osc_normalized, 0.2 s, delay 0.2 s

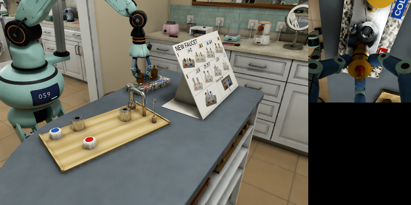R 439 285 921, 0 -1 -100, 92 -39 0, 30, tips 0 -22 146, 20 11 146, -19 12 146. Camera 1140 -494 1292, -55 70 -45, 79 62 0

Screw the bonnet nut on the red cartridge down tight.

[0.000, 0.006, 0.000, -0.005, -0.010, -0.642, 0.79, 0.000, 0.000, 0.000, 0.000, 0.000, 0.000, -0.007, -0.003, 0.005]
